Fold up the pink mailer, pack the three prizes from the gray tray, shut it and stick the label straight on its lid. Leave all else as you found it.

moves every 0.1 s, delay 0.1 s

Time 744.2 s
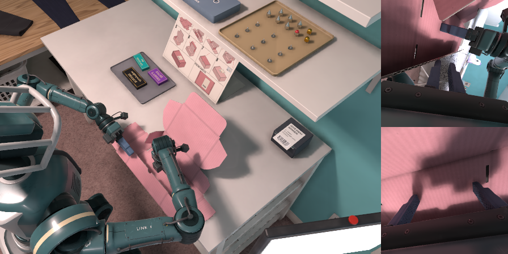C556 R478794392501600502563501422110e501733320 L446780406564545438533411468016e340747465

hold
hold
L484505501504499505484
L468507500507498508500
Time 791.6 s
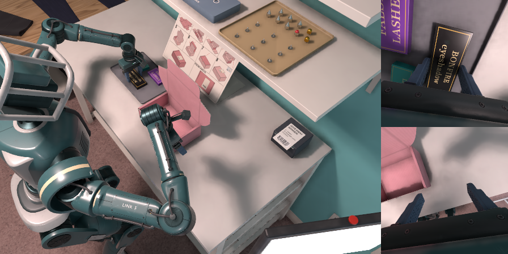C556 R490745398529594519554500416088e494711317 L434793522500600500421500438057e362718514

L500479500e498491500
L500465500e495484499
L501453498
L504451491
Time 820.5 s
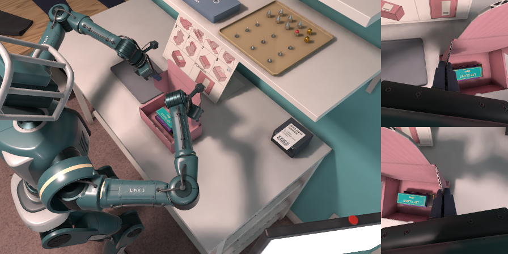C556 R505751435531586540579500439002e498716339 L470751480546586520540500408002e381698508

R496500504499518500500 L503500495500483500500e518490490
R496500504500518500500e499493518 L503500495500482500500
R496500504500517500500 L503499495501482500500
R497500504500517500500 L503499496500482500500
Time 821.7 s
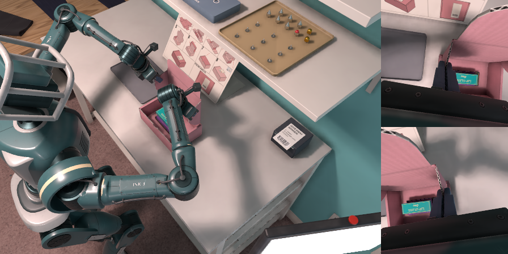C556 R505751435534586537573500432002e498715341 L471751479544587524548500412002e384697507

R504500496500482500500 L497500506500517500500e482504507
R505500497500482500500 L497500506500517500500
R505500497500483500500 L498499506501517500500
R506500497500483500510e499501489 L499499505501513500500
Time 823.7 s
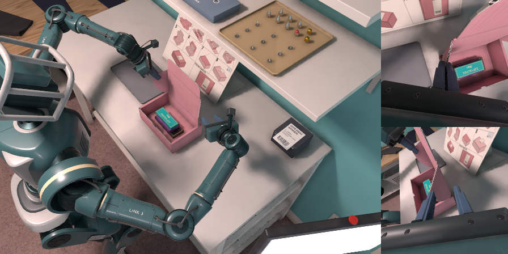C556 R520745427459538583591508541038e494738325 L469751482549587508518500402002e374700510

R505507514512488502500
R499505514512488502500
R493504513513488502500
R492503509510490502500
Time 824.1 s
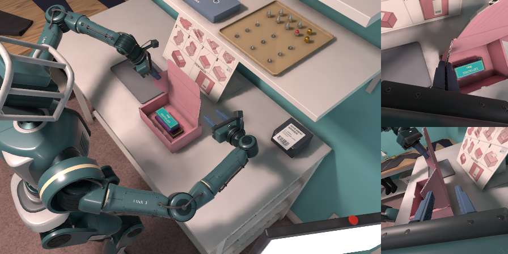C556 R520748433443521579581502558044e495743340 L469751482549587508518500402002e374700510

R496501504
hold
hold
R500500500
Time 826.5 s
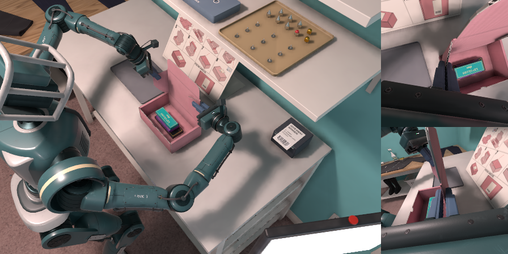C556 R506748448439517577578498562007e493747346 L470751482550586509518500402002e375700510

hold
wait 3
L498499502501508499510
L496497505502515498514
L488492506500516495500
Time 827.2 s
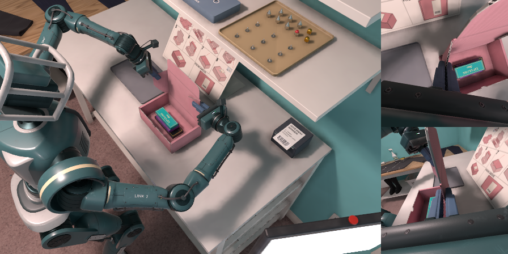C556 R506748448439517577578498562007e493746347 L469751483551586505510500400007e371702511

L481487506497515492508
L479485507496515491500
L481486508496515491500
L488490509495515491500
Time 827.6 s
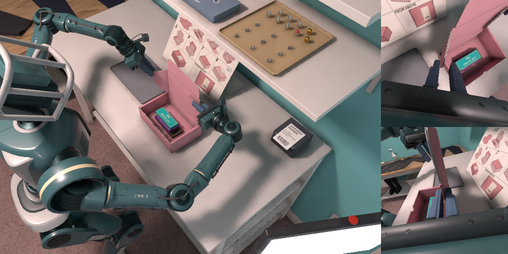C556 R506748448439517577578498562007e493746347 L461745485560579489486497401020e354708513

L496496510495516491500
L501499512496516491500
L503500512496515490495
L505503511496515490500
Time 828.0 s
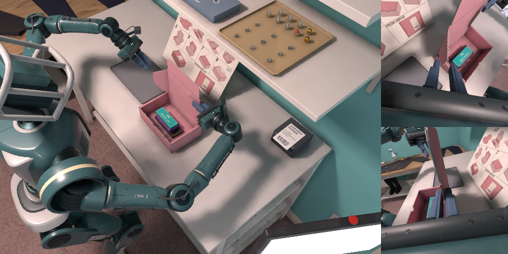C556 R506748448439517577578498562007e493746347 L459743490566569469463494407020e348713513

L508505508496515491489
L511508505496515491500e514510502
L513510502496515490492e518511502
L513510500496515490500e519512501
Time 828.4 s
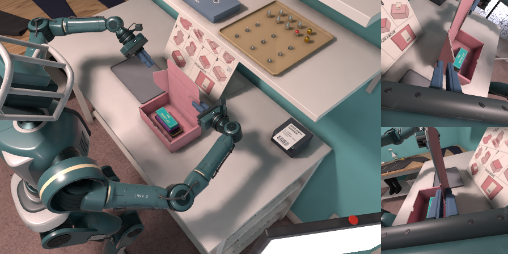C556 R506748448439517577578498562007e493746347 L463745493566557450442495418003e353718514

L512509497496515490500
L512506491496515490500
L510505485496514491500
L505503481497509493500e509517498
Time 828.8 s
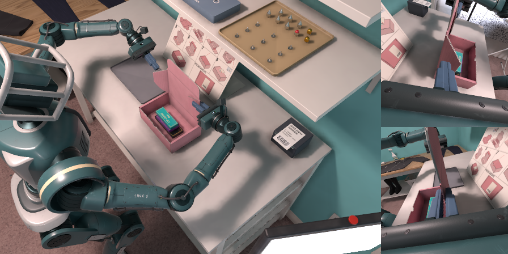C556 R506748448439517577578498562007e493746347 L469749491560543433425501434000e363725514

R499500500501500499500 L499502479497503495500
R497500498503500496500 L496502477498500493500
R494501496505501494500 L496503477499500490500e488513499
R493501494506501493500e499505484 L496504482501501489500e489514498
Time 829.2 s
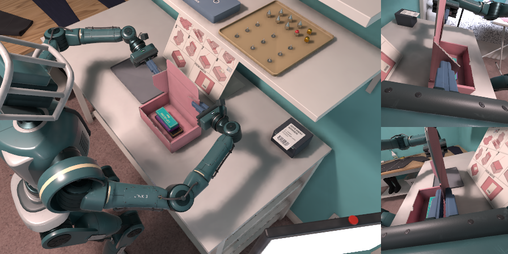C556 R505748447439517578578493562007e492748344 L469750482561534428422507438000e360731513

R493502494506500493500 L496504486503501490500e490511498
R493502495506500493500 L496504488504501491500
R492503495506501492500 L496505489504501491500
R490504493508501489500 L494508489507501488500e488512497
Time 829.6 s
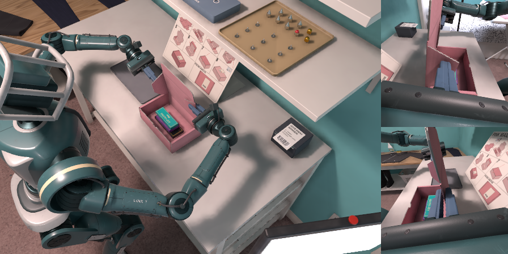C556 R502749445441517579576479561007e492750338 L467752476564528429424521439000e356735512

R487506491511500486500 L490510489510500486500e484513496
R486508490512500485500 L489512490512500485500e482510496
R486510490512500485500 L490514491512501485500e484508496
R486511490512500485500 L490515491512501485500e486507496
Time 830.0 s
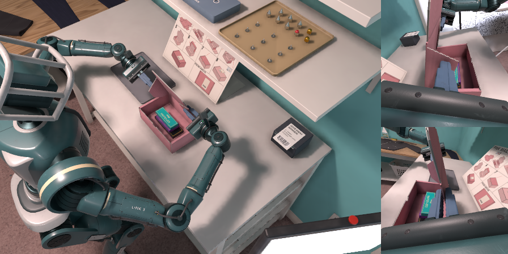C556 R496751440445515582570454555007e488755330 L463756471570524433431546445000e348739511

R487513491512500485500 L491515492512500485500
R488514492512500485500 L492516493512500485500
R489514493511500485500 L493516495511501486500e488518492
R491513494509499488500 L491512502509500489500e486516491
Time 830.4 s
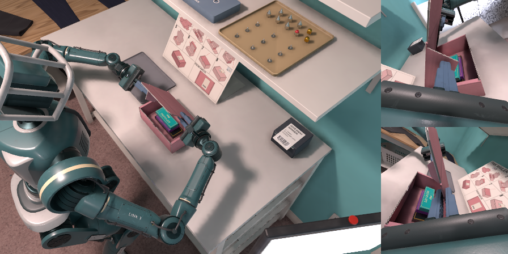C556 R491756436449512585556430544007e483761323 L459763469575520437444570455000e342745508

R494510496507499492500 L489507509506499493500e485508493
R496506499 L492503508504499497500e490502496
R499503500501500499500 Le497500499
L500501501
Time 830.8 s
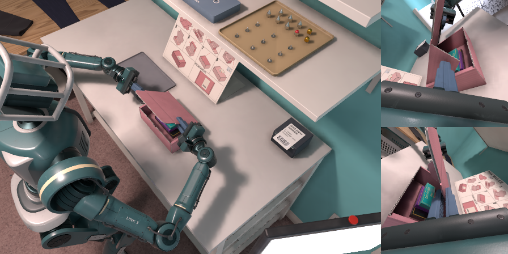C556 R489759435450511586548421538007e481763322 L455766471577518439451578461000e338746506

hold
L500497501500501501500
L499482502503503504500
L498466504507504508500
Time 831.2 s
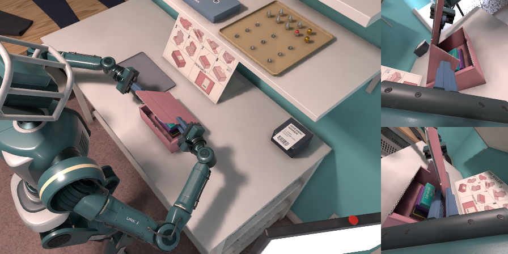C556 R489759435450511586548421538007e481764321 L455765471576520438449577462000e338744507

L498459503509505510500
L500460499509505511500
L506470486510504511500
L512481474511501512500
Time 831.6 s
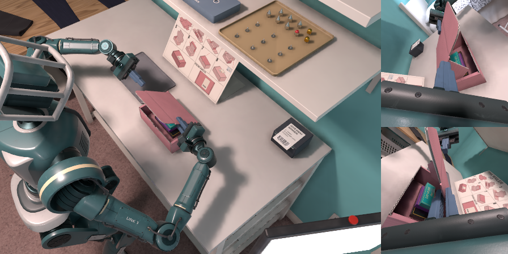C556 R489759435450511586548421538007e481764322 L455747471567539437436573476000e345735511

L516488466511500512500e543488507
L517491463511500511500
L517492461511499511500
L518492461511499512500
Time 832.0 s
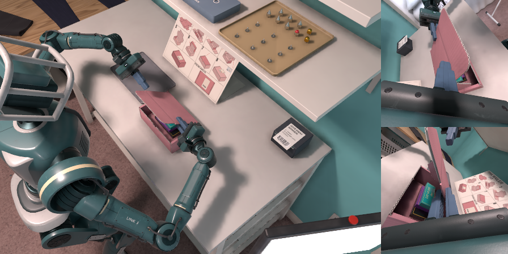C556 R489759435450511586548421538007e481764322 L462742455558560445424564489000e366730513

L518492461511500512500
L518493461510500511500e560475484
L521500462507500508500e552480481
L521508466504499504500
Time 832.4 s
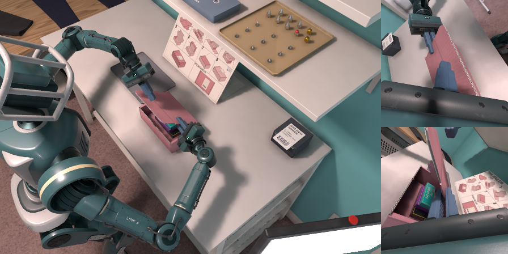C556 R489759435450511586548421538007e482764322 L470739438546577456414550498000e392720507

L509514475503496500500
L495518485502492496500
L490519492502489494500
L492520496503488493500
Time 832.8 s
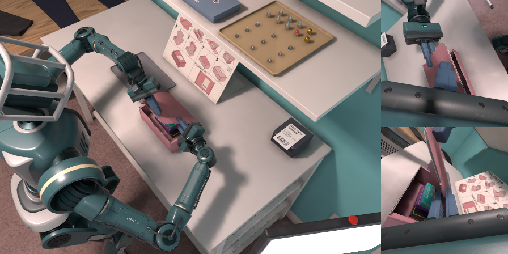C556 R489759435449511586548421538007e481764321 L472746428551578464415552493000e397721504

L496522498503487493500
L499524500502487493500
R500497500 L502526503502487493500
R499498500501500500500 L505525506503486492500
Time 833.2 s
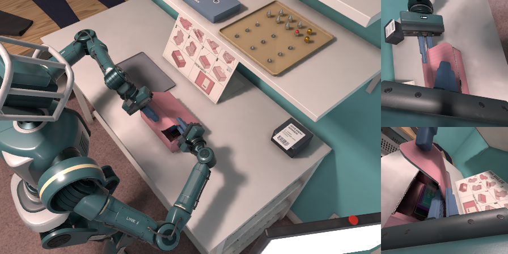C556 R489760435449511586547421538007e481764322 L471754427566572479425563480000e398726504

R498500499502500499500 L508522507503486492500
R498501499502500499500 L510518508502487493500
R498501499502500500500 L510515509501490494500
R498501499502500499500 L510512510501494496500
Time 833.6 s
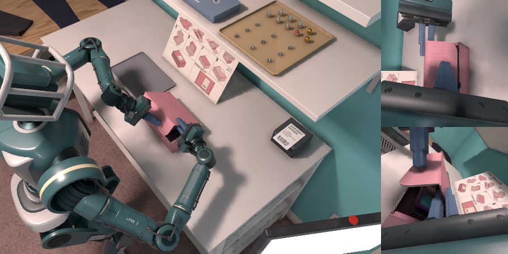C556 R489760434450511586545419536007e481765321 L474762430577564495438572469000e400734501

R497502499502499498500 L510511510
R496504498503499498500 L508510508500498501500
R495507497505499496500 L504512505
R494509496506499493500e494505496 L501513502
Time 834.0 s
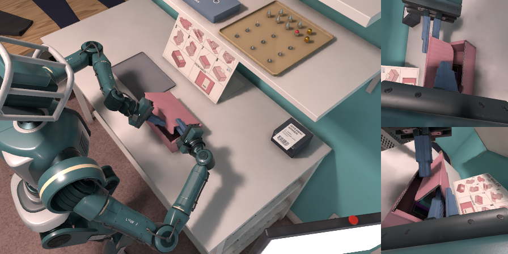C556 R488762434451509587542415532007e479767320 L477766432579561498441574466000e400736500

R494510496506499492500 L498513501
R494510497506499493500 L497512500
R495509497505498495500 L496509499
R496507498503498496500 L496505498
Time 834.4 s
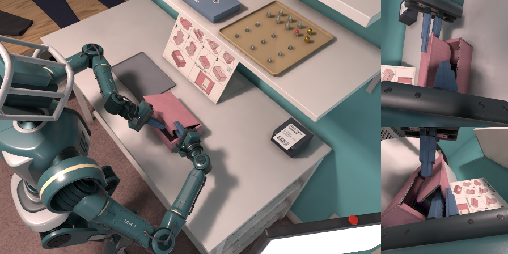C556 R487765433453507588532408524007e476769319 L475770431579562498441574466000e399739500

L498503500e501498500
hold
R497503499500499500500 L502500502
hold
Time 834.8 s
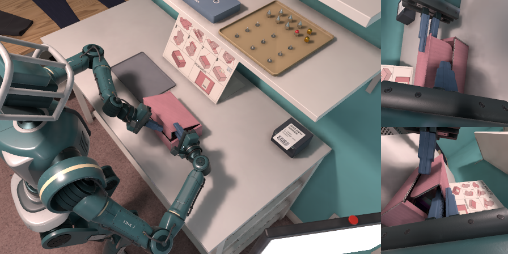C556 R487766433452506588529407522007e476770319 L474771430578562498441573466000e400739500

L502497502
L500487503
L499476504
L498471505
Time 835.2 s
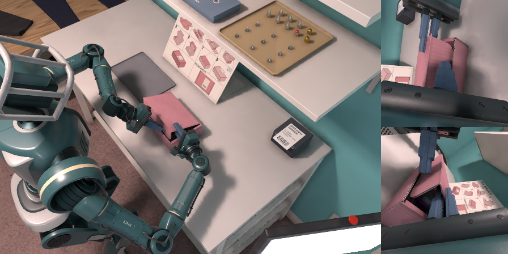C556 R487766433453506588529407522007e476770319 L473768430578563498440573466000e400736500

L499472507
L504481516
R500503498500499500515 L510492524
R503505494 L512505522
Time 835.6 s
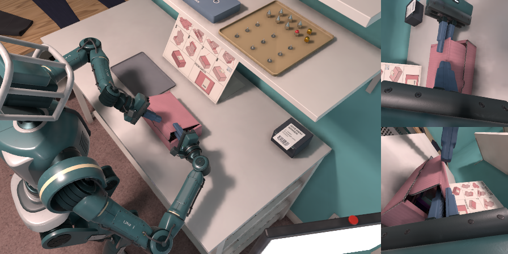C556 R486766432452506587529407522007e475770319 L474758435578562499441573466000e396731504

R506505490500500500516 L510514513
R507504489 L505512505
R508502489
R514502482 L500501500
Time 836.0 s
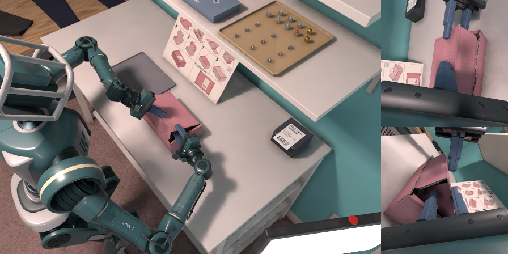C556 R488768428452506587529407522028e475769316 L478762440578562498441573466000e394733505

R519500475e502492487 L500502499
R517491475 L498510497
R512481478 L494518495
R509477479e500494490 L494522495
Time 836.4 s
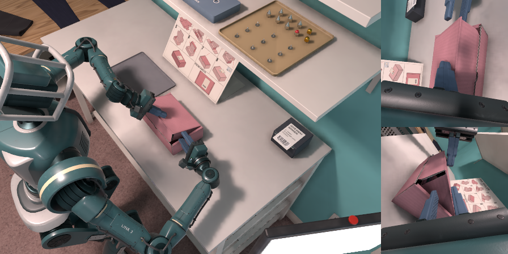C556 R496765418452506587529407522028e476765310 L477765440578562499441574466000e394736504

R509479480499500503500e499495492 L496521496
R506488488491501517500 L497518497
R502496496483502532500 L498516498
R500499500479503539500 L499511499
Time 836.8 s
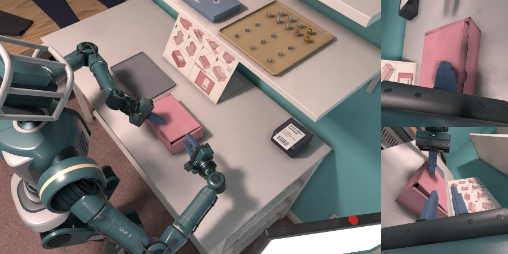C556 R499758412452506587544416531028e476762307 L475773438579562499441574466000e393740503

R500500500478503540500e506487494 L499506500
R500500500478503539500
R501501500478503539500 L499498501
R500500500478503539500 L492481503e498486505
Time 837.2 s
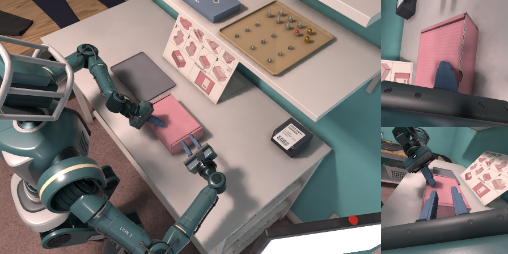C556 R498758412451506587582469548028e478757305 L475775438578562499441573466000e392741503

R500500500478504540500e502495497 L486466505498498500500e494479509
R499500500479504540500e499501500 L489474504484487500500e494495504
R500500500479503539500 L497491501470476501500
R500500500478503539500e500501501 L501500500463471501500
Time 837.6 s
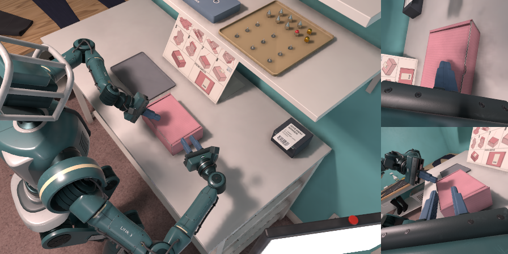C556 R498758412452506587582537543028e479756304 L471765440578562499447566447000e390740505

R500499500479504536506 L501500500462470501500
R498498499482506521500 L500500500462469501500
R499496498484508504510 L498499502465470501520
R498494497485509496500 L491491512477476504500
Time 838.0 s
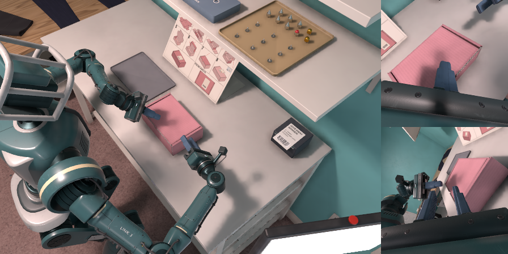C556 R498758412455513588562576520038e479751300 L471765440578563499482521404000e388752501

R498494496485509495505 L483483522489483508540
R498494496485508495500 L479480527495485511500
R498494496485508494506 L478480527496486512540e501479509
R498494496485509494500 L478480527496486512534e499478510
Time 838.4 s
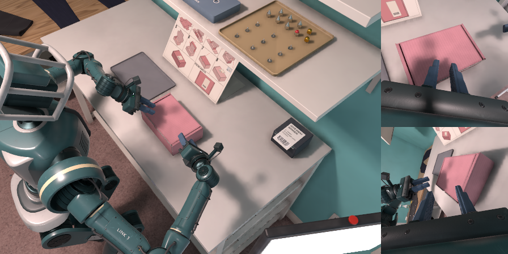C556 R497755410469536588568573494049e480740295 L463758449569572507508502400032e387746504

R498494496485509495505 L477482528496486512530e497479508
R498494495486509495500 L477484528496486512500e492474511
R498494495486509495506 L477486529496486512500e486467514
R497493495485508495500 L475488529496486512500e479465515
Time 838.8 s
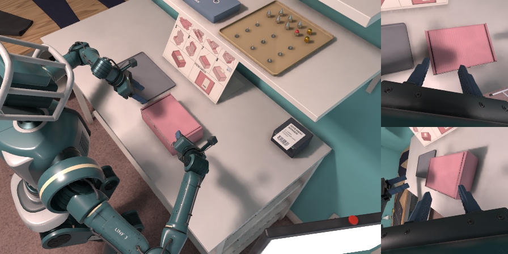C556 R496752408485557581572562469060e481733293 L453750461553584515529499404066e383735509

R497493494485508495505 L474490530496486512500e475466513
R497494494485509495500 L474490530496486512500e473470511
R497495493485509495500 L476491528496486511500e476474507
R496495493485509495500 L485495517497491506500e485485503
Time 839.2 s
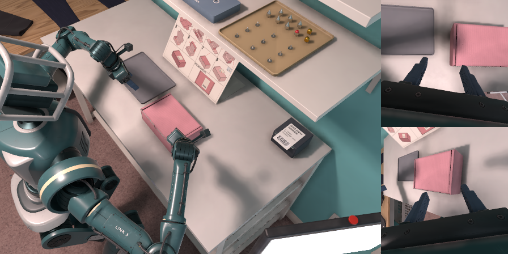C556 R495750406500575566571547447066e485729298 L442746474533592518549500413066e372722513

R496495493485509495500e512489517 Le494494502
R495495492485509495500e513489521 L500500500500500501500
R494495491485509495500e513491523
R494496491485508495500e512491525
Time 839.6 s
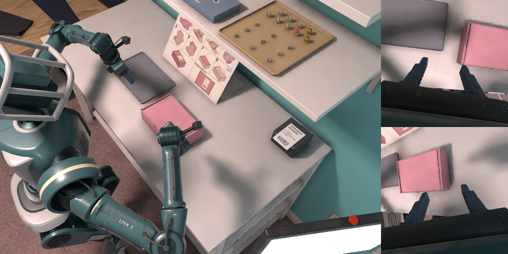C556 R493748402515587547565527429066e491725307 L439745476529594518554500416066e371721513

R494495492485508495500e512489526
R494496491485509495500e511488526
R495496491486508495500e509485524
R496496495491505497500e505488514
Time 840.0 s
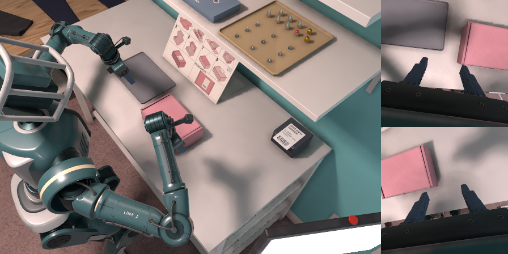C556 R490746398527593524556505417066e495720318 L439745477529594518554500416066e371720513

R498499498e501493505
Re500499500
hold
B500500501
